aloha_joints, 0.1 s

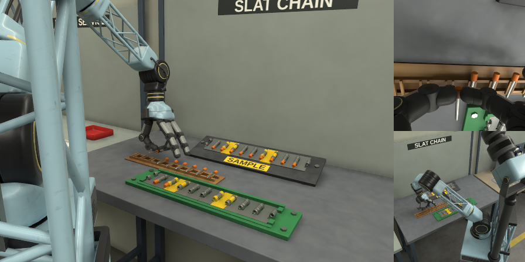R joints -7 46 -41 100 26 57 86, 633 -269 45, -21 -3 -98, -64 -75 16, 2, tips 0 -15 158, 30 99 175, 0 11 160, -30 98 175. Torso joints 504. Camera -375 -205 394, 95 -19 -26, -19 -98 2
[-0.116, 0.800, -0.722, 1.739, 0.449, 0.991, 1.510, 0.02, 0.000, -0.015, 0.158, 0.030, 0.099, 0.175, 0.000, 0.011, 0.160, -0.030, 0.098, 0.175, 0.504]

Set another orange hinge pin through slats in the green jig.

[-0.138, 0.710, -0.709, 1.854, 0.353, 0.889, 1.315, 0.00, 0.000, -0.001, 0.149, 0.030, 0.098, 0.176, 0.000, -0.012, 0.144, -0.030, 0.094, 0.176, 0.504]
